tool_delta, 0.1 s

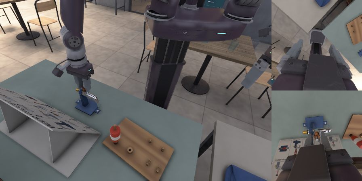R -196 437 455, 0 100 0, 93 0 -37, 30. L 433 273 347, 0 100 0, -99 0 -14, 94. Base. Camera 583, 5 70 71, 100 -7 0

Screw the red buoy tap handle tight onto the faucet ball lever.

R499502478500500498503 L500500500500500500500 B500500500
